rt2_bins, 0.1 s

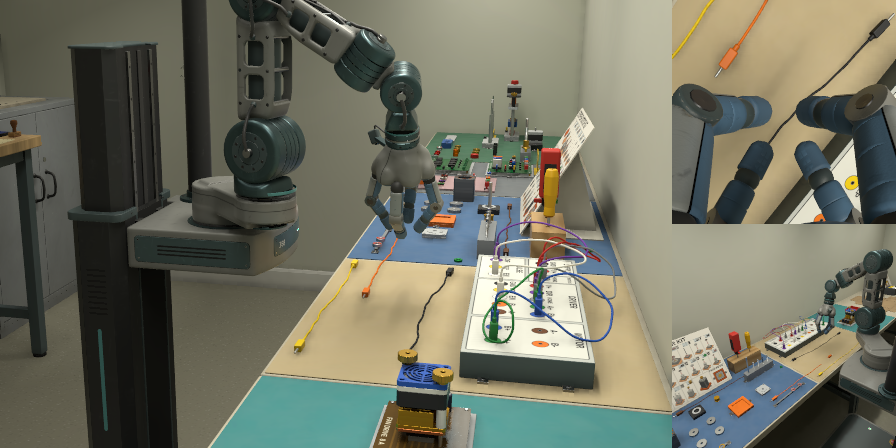R 418 -61 151, 1 29 -96, 100 -9 -2, 33, tips 0 -26 157, 26 0 157, 0 26 158, -26 0 158. Base. Camera 617 -1551 525, -21 95 -24, 98 22 1

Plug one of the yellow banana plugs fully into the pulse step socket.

0 117 144 128 133 134 115 203 128 128 128 128 128 128 128 128 128 128 128 128 128 128 128
